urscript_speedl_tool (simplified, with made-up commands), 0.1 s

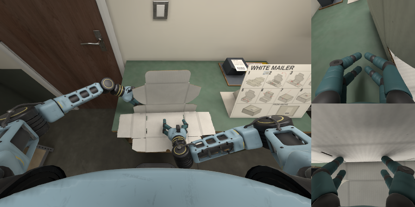R 100 591 235, 1 59 80, -100 -1 2, 84, tips 18 -52 131, 19 49 131, -19 52 131, -19 -51 131. L -76 575 386, 76 65 7, -9 22 -97, 5, tips 19 10 131, 19 -11 131, -19 -11 131, -19 11 132. Base. Head 0 58. Camera 1470, 0 85 53, 100 0 0

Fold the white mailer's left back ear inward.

right: speedl(in_tool([0.000, 0.000, 0.000, 0.00, 0.00, 0.00]), a=5)
right: rq_move(55)
right: set_thumb([0.000, 0.000, 0.000])
right: set_index([0.000, 0.000, 0.000])
right: set_middle([0.000, 0.000, 0.000])
right: set_ring([0.000, 0.000, 0.000])
left: speedl(in_tool([-0.043, 0.021, -0.026, -0.01, -0.09, 1.61]), a=5)
left: rq_move(243)
left: set_thumb([0.000, 0.000, 0.000])
left: set_index([0.000, 0.000, 0.000])
left: set_middle([0.000, 0.000, 0.000])
left: set_ring([0.000, 0.000, 0.000])
set_base([0.000, 0.000, 0.00])
set_head([0.00, 0.00])
